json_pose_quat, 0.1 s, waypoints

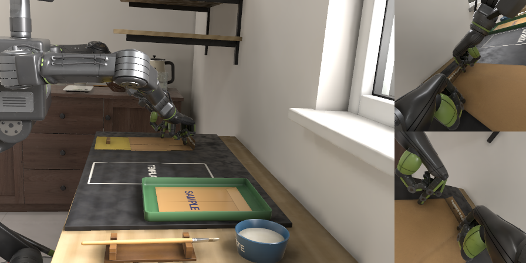R 560 -4 28, 19 10 -98, 82 53 21, 0, tips 21 44 80, 15 60 127, 6 43 74, -10 40 67, -22 39 60. L 506 109 27, 1 -29 -96, -78 60 -19, 0, tips 21 -44 80, 17 -46 124, 6 -44 74, -10 -40 66, -22 -39 60. Base. Camera 217 -1454 413, 26 94 -22, 97 -25 6
{"right": {"position": [0.560, -0.004, 0.028], "rotation": [0.059, 0.479, 0.871, 0.087], "gripper": 0.000, "thumb": [0.021, 0.044, 0.080], "index": [0.015, 0.060, 0.127], "middle": [0.006, 0.043, 0.074], "ring": [-0.010, 0.040, 0.067], "little": [-0.022, 0.039, 0.060]}, "left": {"position": [0.506, 0.109, 0.027], "rotation": [0.060, 0.430, -0.891, 0.133], "gripper": 0.000, "thumb": [0.021, -0.044, 0.080], "index": [0.017, -0.046, 0.124], "middle": [0.006, -0.044, 0.074], "ring": [-0.010, -0.040, 0.066], "little": [-0.022, -0.039, 0.060]}, "base": [0.000, 0.000, 0.000]}

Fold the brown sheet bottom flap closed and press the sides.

{"right": {"position": [0.521, -0.001, 0.008], "rotation": [0.046, 0.475, 0.875, 0.076], "thumb": [0.022, 0.044, 0.081], "index": [0.017, 0.048, 0.125], "middle": [0.007, 0.044, 0.074]}, "left": {"position": [0.505, 0.111, 0.014], "rotation": [0.065, 0.431, -0.891, 0.125], "thumb": [0.022, -0.045, 0.080], "index": [0.015, -0.055, 0.126], "middle": [0.006, -0.043, 0.075], "little": [-0.022, -0.038, 0.060]}, "base": [0.000, 0.000, 0.001]}
